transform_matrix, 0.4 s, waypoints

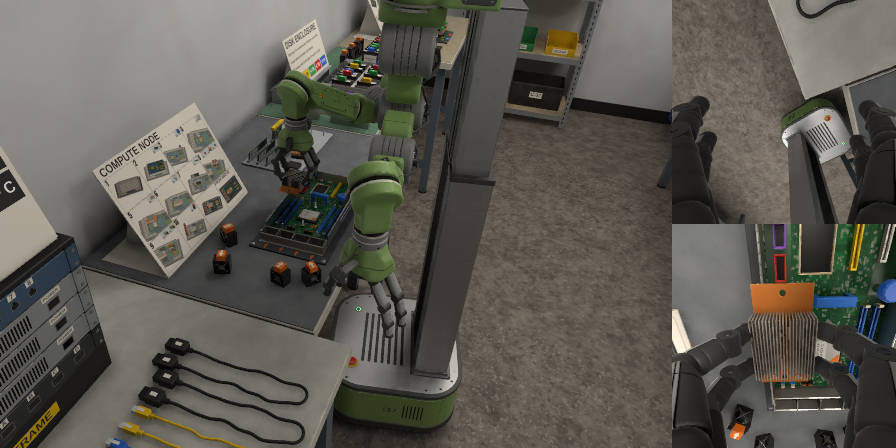R 348 49 108, 0 1 -100, -98 21 0, 49, tips 18 -33 146, 18 33 146, -18 33 146, -18 -33 146. L 115 607 179, 0 0 -100, 81 -58 0, 126, tips 18 74 147, 18 -74 147, -18 -74 147, -18 74 147. Base. Camera 102 1321 863, 8 -81 -58, -99 -13 4
right matrix: -0.205 -0.979 0.002 0.348 -0.979 0.205 0.005 0.049 -0.005 -0.001 -1.000 0.108; gripper: 0.049; thumb: 0.018 -0.033 0.146; index: 0.018 0.033 0.146; middle: -0.018 0.033 0.146; ring: -0.018 -0.033 0.146
left matrix: 0.582 0.813 0.002 0.115 0.813 -0.582 -0.003 0.607 -0.001 0.003 -1.000 0.179; gripper: 0.126; thumb: 0.018 0.074 0.147; index: 0.018 -0.074 0.147; middle: -0.018 -0.074 0.147; ring: -0.018 0.074 0.147
base: 0.000 0.000 0.000

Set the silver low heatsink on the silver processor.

right matrix: -0.204 -0.979 -0.004 0.299 -0.979 0.204 0.011 0.112 -0.010 0.006 -1.000 0.086; gripper: 0.034; thumb: 0.018 -0.008 0.138; index: 0.018 -0.003 0.132; middle: -0.018 -0.003 0.133; ring: -0.018 0.003 0.133
left matrix: 0.582 0.813 0.002 0.114 0.813 -0.582 -0.002 0.607 -0.001 0.003 -1.000 0.179
